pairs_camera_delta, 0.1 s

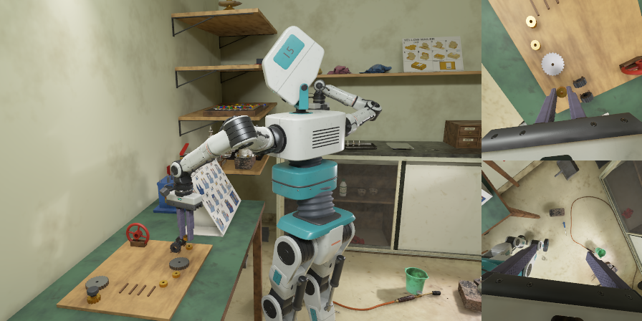R 430 -153 1894, 2 97 24, 78 -17 60, 128. L -199 278 1254, 2 97 24, -86 -10 50, 26. Base. Camera 659, -2 -97 -24

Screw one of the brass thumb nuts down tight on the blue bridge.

R: position x=+0 y=+0 z=+0 | L: position x=-14 y=-41 z=+1 rotation rx=+0.0 ry=-0.5 rz=-0.1 grip=-26 | base forward=+0 left=+0 turn_left=+0.0
